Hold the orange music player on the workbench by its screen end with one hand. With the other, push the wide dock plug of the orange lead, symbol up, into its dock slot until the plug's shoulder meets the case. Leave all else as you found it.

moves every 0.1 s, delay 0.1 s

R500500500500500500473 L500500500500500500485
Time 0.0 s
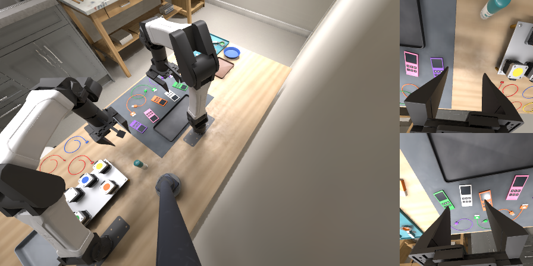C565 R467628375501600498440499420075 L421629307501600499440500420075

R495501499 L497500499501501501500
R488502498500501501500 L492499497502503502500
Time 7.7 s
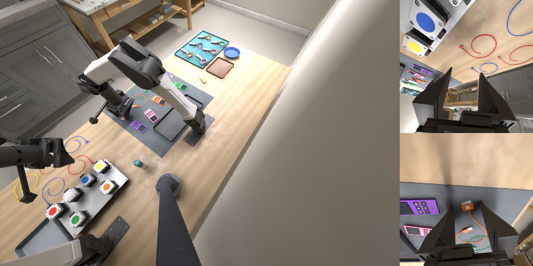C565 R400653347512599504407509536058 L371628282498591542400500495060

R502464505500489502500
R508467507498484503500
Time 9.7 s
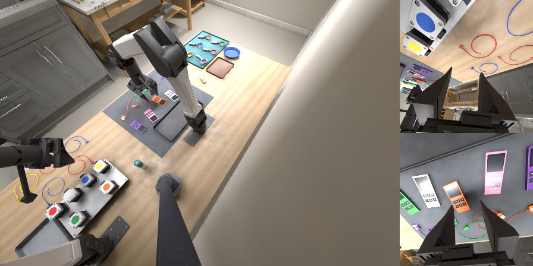C565 R442641369515599494437505423058 L371628282498591542400500495060

R522502512497484500500
R517508508498489500500
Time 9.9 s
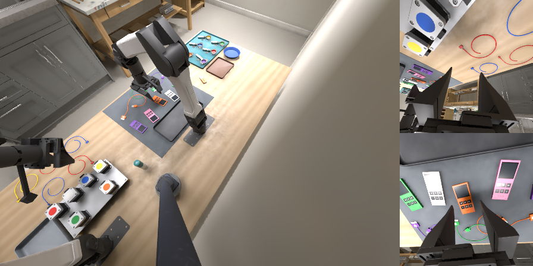C565 R446641371515599493446502416058 L371628282498591542400500495060

R510513504499494499500
R506510502
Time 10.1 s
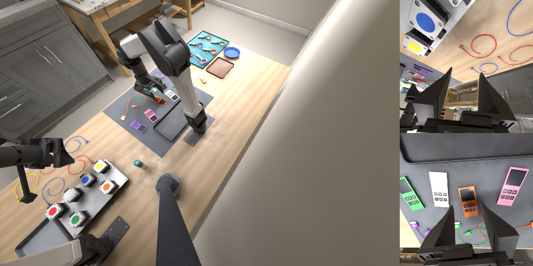C565 R448643373516598492452501412058 L371628282498591542400500495060

R503505502500499499500
hold
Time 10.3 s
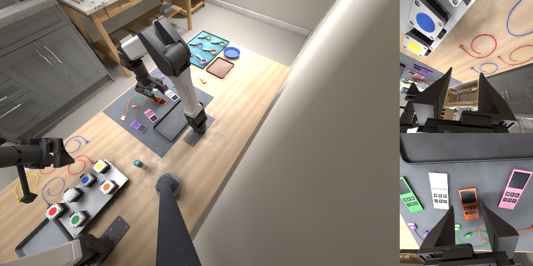C565 R449644373516598492453501412058 L371628282498591542400500495060

hold
R502505499499502501500
R502508495498503502500
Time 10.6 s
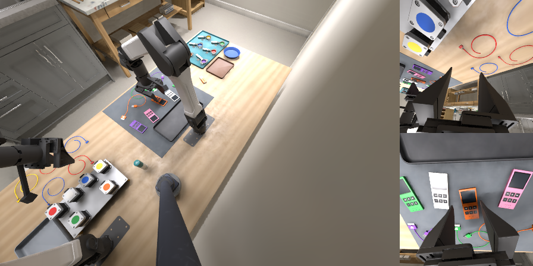C565 R449644373516598492453501412058 L371628282498591542400500495060

R503515492497504501500
R503520492497504500500
